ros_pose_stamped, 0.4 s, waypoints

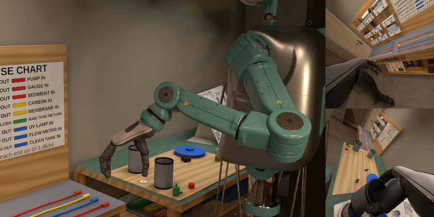R 213 -606 310, 0 3 -100, 84 55 2, 69, tips 15 5 125, 24 89 125, 7 89 125. L 247 500 279, 0 1 -100, -87 -50 0, 77, tips 15 -1 124, 24 -93 126, 7 -93 126. Base. Camera -258 1374 658, 42 -89 -21, -90 -43 3
right_pose: {position: {x: 0.2126, y: -0.6060, z: 0.3102}, orientation: {x: -0.476, y: -0.879, z: -0.013, w: 0.007}}
right_gripper: {position: 0.0687}
right_thumb: {thumb_x: 0.0150, thumb_y: 0.0050, thumb_z: 0.1246}
right_index: {index_x: 0.0240, index_y: 0.0886, index_z: 0.1253}
right_middle: {middle_x: 0.0065, middle_y: 0.0887, middle_z: 0.1255}
left_pose: {position: {x: 0.2465, y: 0.4997, z: 0.2786}, orientation: {x: -0.866, y: 0.500, z: 0.002, w: 0.002}}
left_gripper: {position: 0.0769}
left_thumb: {thumb_x: 0.0154, thumb_y: -0.0011, thumb_z: 0.1244}
left_index: {index_x: 0.0242, index_y: -0.0927, index_z: 0.1257}
left_middle: {middle_x: 0.0066, middle_y: -0.0932, middle_z: 0.1256}
base: {forward: 0.0000, left: 0.0000, turn_left: 0.000}

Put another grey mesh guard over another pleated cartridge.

right_pose: {position: {x: 0.2027, y: -0.6200, z: 0.2981}, orientation: {x: -0.438, y: -0.899, z: 0.001, w: 0.000}}
right_gripper: {position: 0.0549}
right_thumb: {thumb_x: 0.0151, thumb_y: 0.0151, thumb_z: 0.1244}
right_index: {index_x: 0.0230, index_y: 0.0834, index_z: 0.1253}
right_middle: {middle_x: 0.0065, middle_y: 0.0839, middle_z: 0.1252}
left_gripper: {position: 0.0768}
left_thumb: {thumb_x: 0.0154, thumb_y: -0.0012, thumb_z: 0.1245}
left_index: {index_x: 0.0241, index_y: -0.0935, index_z: 0.1256}
left_middle: {middle_x: 0.0066, middle_y: -0.0931, middle_z: 0.1255}
base: {forward: -0.0001, left: -0.0003, turn_left: 0.000}
